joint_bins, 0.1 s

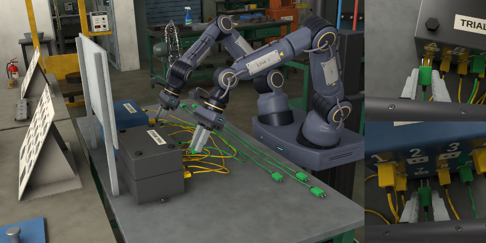R joints -7 39 11 85 -53 43 48, 629 -132 938, 50 -3 -87, -6 -100 0, 21. L joints -2 29 -1 82 -31 42 20, 629 260 984, 49 4 -87, 9 -100 0, 21. Torso joints 453. Camera 1033 1238 1456, -33 -88 -35, -93 37 -6

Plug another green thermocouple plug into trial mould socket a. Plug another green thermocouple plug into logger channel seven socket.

128 133 126 126 126 125 129 0 132 131 132 124 131 128 119 0 128
